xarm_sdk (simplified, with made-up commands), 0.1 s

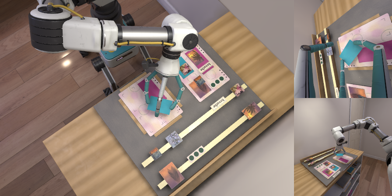R 657 -97 87, 45 -46 -76, -52 55 -65, 80, tips 0 -43 199, 43 21 199, -43 22 200. Base. Camera 861 -271 997, -27 16 -95, 52 85 0
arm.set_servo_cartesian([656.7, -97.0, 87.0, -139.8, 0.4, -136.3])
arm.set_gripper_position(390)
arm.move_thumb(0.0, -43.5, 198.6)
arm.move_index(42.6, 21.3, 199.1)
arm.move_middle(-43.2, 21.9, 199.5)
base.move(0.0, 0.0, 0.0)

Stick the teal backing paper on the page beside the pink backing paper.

arm.set_servo_cartesian([628.8, -118.8, 86.3, -139.6, -0.1, -148.1])
arm.set_gripper_position(316)
arm.move_thumb(0.0, -43.6, 199.1)
arm.move_index(36.0, 20.7, 199.0)
arm.move_middle(-36.3, 21.3, 199.4)
base.move(0.1, -0.1, 0.0)
